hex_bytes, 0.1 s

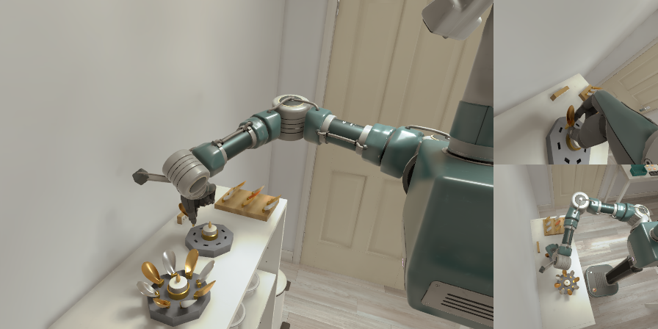R -113 411 674, 3 99 14, 3 -14 99, 2, tips 14 34 124, 16 58 125, 7 45 63, -10 43 56, -22 42 51. Camera 490, 2 36 93, 100 -6 0

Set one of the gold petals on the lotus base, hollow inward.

7FE80083C7FB7F680AFFF800800800800800800800800800800800800800800800
